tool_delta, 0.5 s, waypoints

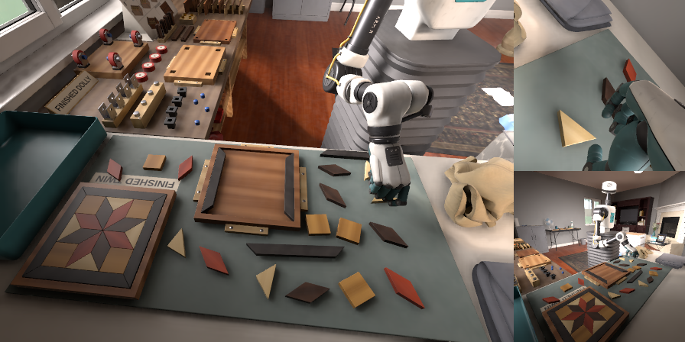R 309 491 337, 1 100 -1, 20 -1 -98, 22, tips 16 21 106, 17 73 107, 7 43 74, -10 40 66, -22 39 59. Base. Camera 538, 1 77 64, 100 -1 0

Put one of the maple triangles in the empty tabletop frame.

R522493518501499513499t500500500i499500500m500500500r500500500l500500500 B500500500
